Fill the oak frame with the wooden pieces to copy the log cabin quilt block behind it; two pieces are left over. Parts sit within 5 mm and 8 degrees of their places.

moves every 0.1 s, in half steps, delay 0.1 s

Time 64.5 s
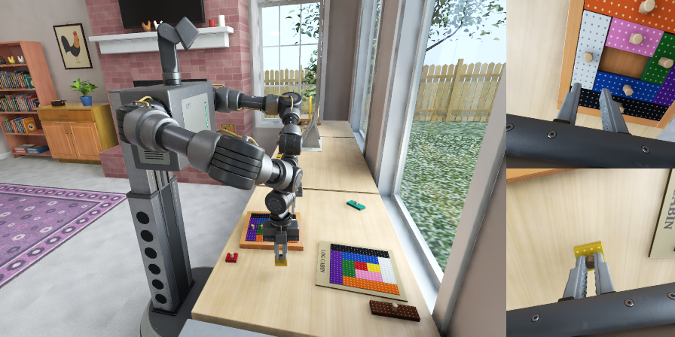C522 R520648429501600500600499493012e495548385 L534646494501600500401501513028e544545547

R512480604500502500500e549492581 L484484578
R512484606500504500500e543498582 L483490581
R512490604e541500589 L485492582
R514496604500502500500 L485494582
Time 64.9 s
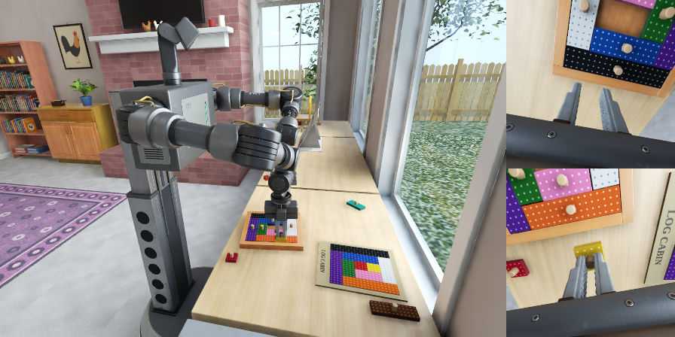C522 R523643451500600500600500490012e505547403 L531643512501600500401501513028e546542564

R514506606502504500500 L485498580
R511516602 L485500574
R510528590500502498500 L485502565
R509542568500502498500 L489502554
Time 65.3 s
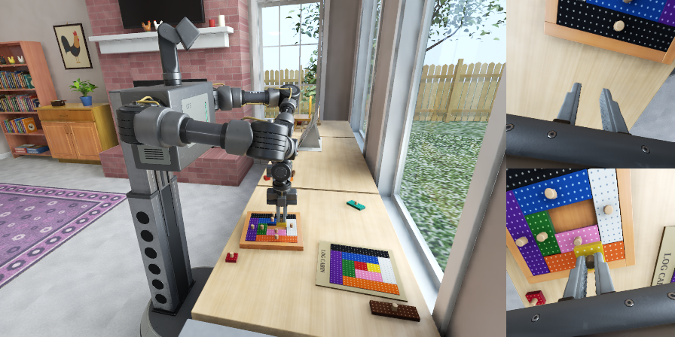C522 R526645474500600500599500488012e510552424 L528642529501600500401501513028e545542579

R505546544 L492502541
R503542520 L495502528
R501528504 L496502516
L498502507
